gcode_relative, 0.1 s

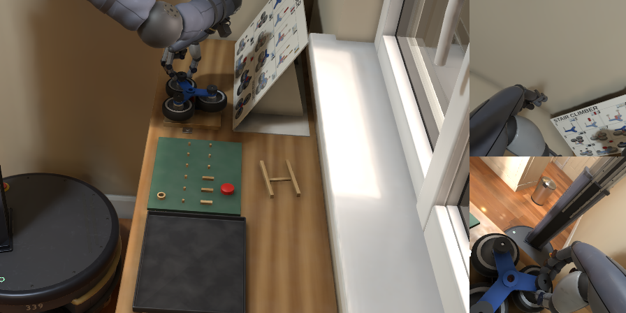R 426 -102 838, 0 -1 -100, -100 9 0, 22, tips 15 28 124, 24 66 126, 7 65 125, -10 40 66, -21 39 59. L 611 -20 1312, 0 0 -100, -100 0 0, 96, tips 15 12 123, 21 -106 124, 4 -106 125, -13 -107 122, -28 -104 102. Camera 110 -1605 1815, 24 74 -63, 97 -24 8

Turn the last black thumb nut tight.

T1 G91 G1 X-0.2 Y0.7 Z0.4 A0.2 B-0.1 C-11.3 S19.9
T1 M100 (thumb) 0.0 -4.2 0.1
T1 M100 (index) 0.3 4.7 0.3
T1 M100 (middle) 0.0 -1.5 1.0
T2 G91 G1 X0.0 Y-0.1 Z0.0
